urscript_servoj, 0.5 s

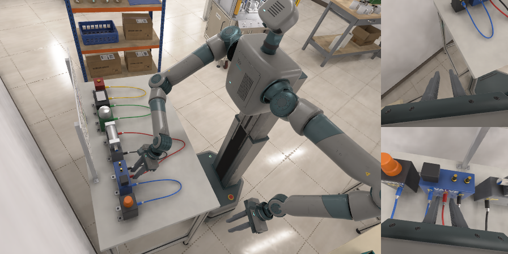R joints 59 2 -90 80 -151 79 84, 663 102 67, 51 0 -86, 1 -100 0, 30. L joints 35 103 -91 131 -165 22 64, 334 505 130, 47 -13 -87, -25 -97 0, 30. Torso joints 898. Base. Camera 771 657 1153, -35 -54 -76, -91 37 16
servoj([1.0296, 0.0416, -1.5644, 1.4005, -2.6416, 1.3808, 1.4601]) # right
rq_move(196) # right
servoj([0.6047, 1.7970, -1.5810, 2.2874, -2.8787, 0.3763, 1.1113]) # left
rq_move(196) # left
set_torso([0.898])
set_base([0.000, 0.000, 0.0000])

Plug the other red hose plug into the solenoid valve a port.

servoj([1.0835, 0.0803, -1.5520, 1.7414, -2.5944, 1.6498, 1.5976]) # right
rq_move(117) # right
servoj([0.6042, 1.7975, -1.5804, 2.2874, -2.8777, 0.3758, 1.1105]) # left
set_base([0.000, 0.000, 0.0001])
